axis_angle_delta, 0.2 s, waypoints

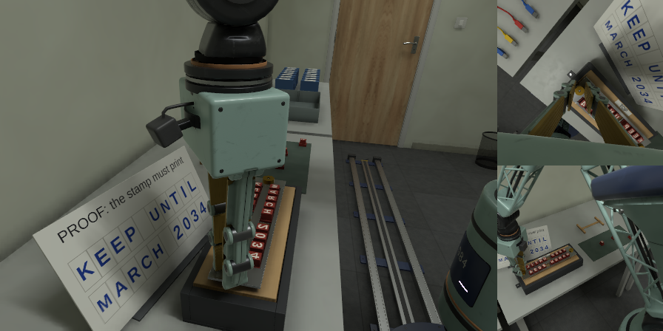R 600 309 108, 0 0 -100, 60 -80 -1, 25. Base. Camera 512 624 413, 18 -88 -43, -98 -21 3

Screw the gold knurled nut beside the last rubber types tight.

position: 0.2 -0.3 0.0; rotation: -0.02 -0.01 -1.00 20.5; gripper: 1.8
base: 0.0 0.0 0.0
